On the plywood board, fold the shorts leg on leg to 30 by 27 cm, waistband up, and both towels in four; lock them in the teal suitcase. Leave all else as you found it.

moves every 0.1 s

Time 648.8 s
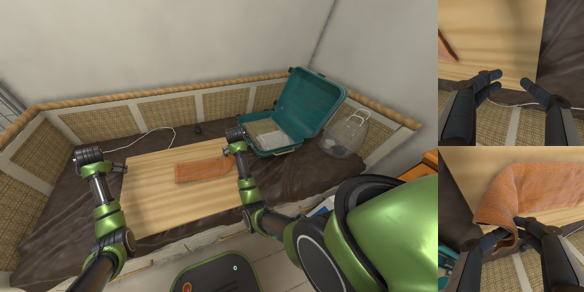C547 R514664390465590527409474468002t500492642i512511644m488512644e537649295 L368662358518590539403522493030t500524645i512477646m488477646e415642268 E482546

R524499507 B499518500
R523499506 B500519501
R523499507 L500499499 B500519500
R522499507 B500518500
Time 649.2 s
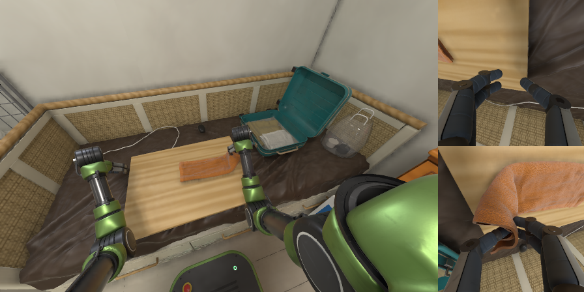C546 R520665399465590527409474467002t500492642i512511644m488512644e539650303 L367663363518590540403522492030t500524645i512477646m488477646e414643274 E482546

R523500507 B499518500
R523499506 B500518500
R523500507 B500518500
R521499507 B500517500
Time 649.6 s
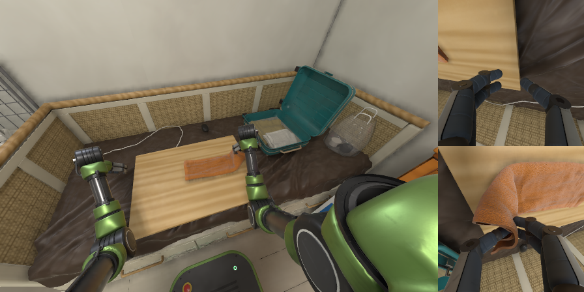C546 R531667403465590527409474467002t500492642i512511644m488512644e544651305 L370664365518590540403522493030t500524645i512477646m488477646e417644275 E482546

R522500507 B499517500
R522498506 B499517500
R522499506 B500517500
R520499507 B500517500
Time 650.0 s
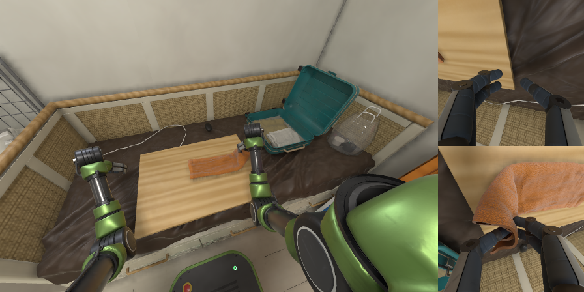C547 R538666400464590526410474466002t500492642i512511644m488512644e549649302 L371664357517590540403522491030t500524645i512477646m488477646e419643268 E482546

R520500507 B500517500
R520499506 B500516500
R520498505 B500516500
R520499506 B499515500
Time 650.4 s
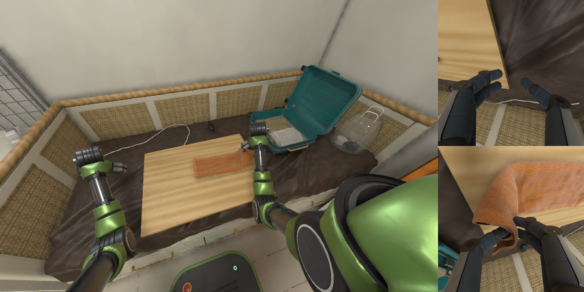C546 R546663404464590526410474466002t500492642i512511644m488512644e552645306 L373661361517590540403522492030t500524645i512477646m488477646e420640271 E482546

R519499506 B499515500
R518499506 B500514500
R518499505 B500514500
R517500505 B500514500
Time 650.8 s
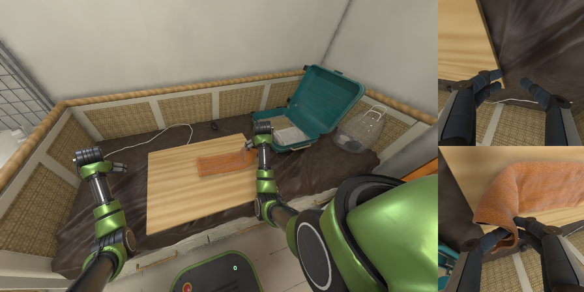C546 R549664408465590527409474467002t500492642i512511644m488512644e550646309 L369662364518590540403522493030t500524645i512477646m488477646e416642274 E482546

R517500504 B500514500
R516499504 B500513500
R516499505 B500512501
R516499505 B500512500
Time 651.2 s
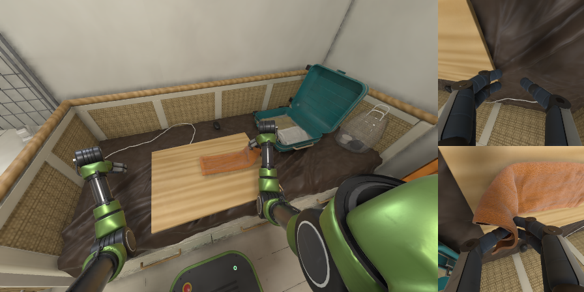C546 R554665406465590527409474467002t500492642i512511644m488512644e552646306 L369663360518590540403522493030t500524645i512477646m488477646e416643270 E482546

R515499505 B499512500
R514499504 B499511500
R513498503 B500510500
R512499503 B500510500
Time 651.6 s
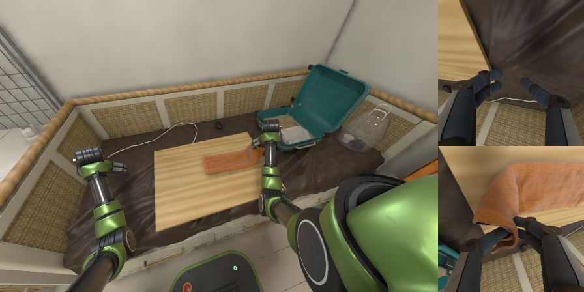C546 R558665409465590527409474467002t500492642i512511644m488512644e553645310 L368663362518590540403522493030t500524645i512477646m488477646e415643272 E482546

R512500504 B500510500
R511499503 B500509500
R511498503 B500508500
R510499503 B500508500
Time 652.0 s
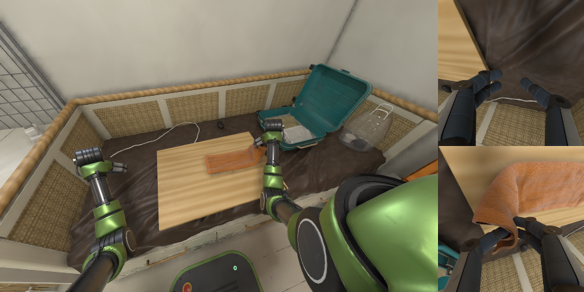C546 R562665410465590526409474466002t500492642i512511644m488512644e556644311 L369663360517590540403522492030t500524645i512477646m488477646e417642271 E482546

R509499502 B500507500
R508499502 B500507500
R508499502 B500506500
R507499502 B500505500
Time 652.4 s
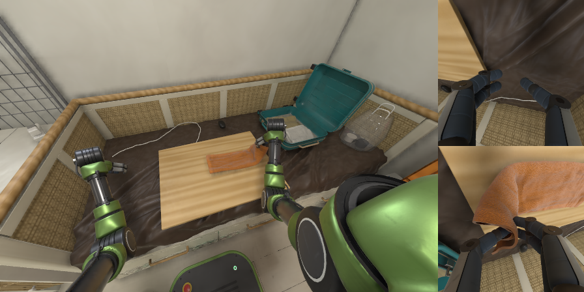C546 R563664411465590527409474468002t500492642i512511644m488512644e554642312 L367662364518590539403522494030t500524645i512477646m488477646e413642273 E482546

R506499501 B500504500
R506500501 B499504500
R505499501 B500504500
R504499500 B500503500
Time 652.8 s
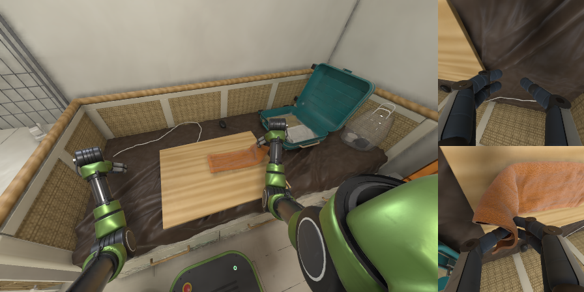C546 R568666410464590526409474466002t500492642i512511644m488512644e559643310 L370664358517590540403522492030t500524645i512477646m488477646e417643269 E482546

R503498500 B500503500
R502499500
R502498500
hold
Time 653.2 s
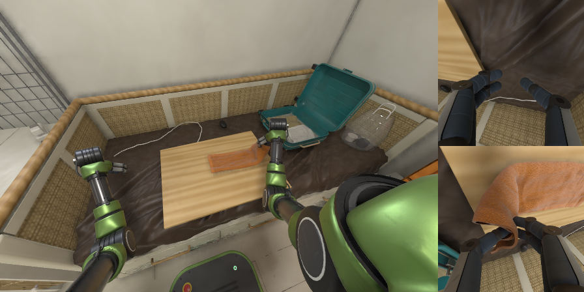C546 R570665410465590527409474467002t500492642i512511644m488512644e560642310 L371663359518590540403522493030t500524645i512477646m488477646e418642269 E482546

hold
hold
R500499499
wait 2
R495496498500501498500
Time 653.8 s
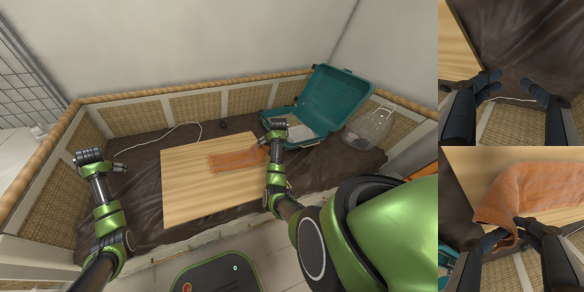C546 R570665410465590527409474467002t500492642i512511644m488512644e560642310 L371663359518590540403522493030t500524645i512477646m488477646e418642269 E482546

R489492497499501496500
R483489496498502493500
R479488496498502492500
R477488495498502491500
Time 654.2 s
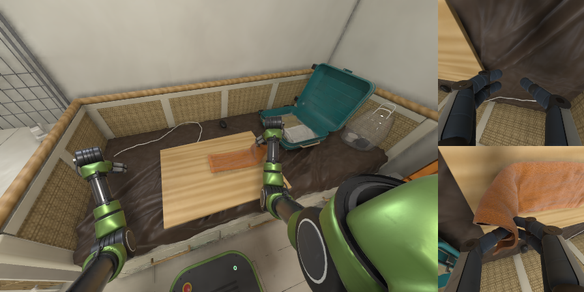C546 R566663409470592526407479469002t500492642i512511644m488512644e557642310 L371663359518590540403522493030t500524645i512477646m488477646e418642269 E482546

R476487495497502491500
R474488494497503490500
R472488494497503489500t500521488
R470490493497503489500
